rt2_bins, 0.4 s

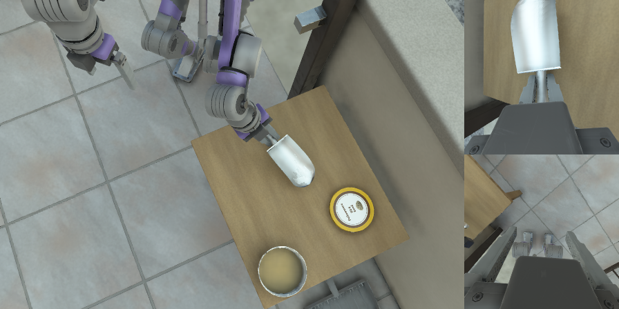R 443 4 312, 0 0 -100, 0 -100 0, 80. L 375 341 78, -12 45 -88, 79 -50 -36, 16. Camera 673 343 975, -24 -9 -97, -35 93 0

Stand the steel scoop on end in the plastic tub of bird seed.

0 128 128 128 128 128 128 0 139 133 165 133 169 89 254
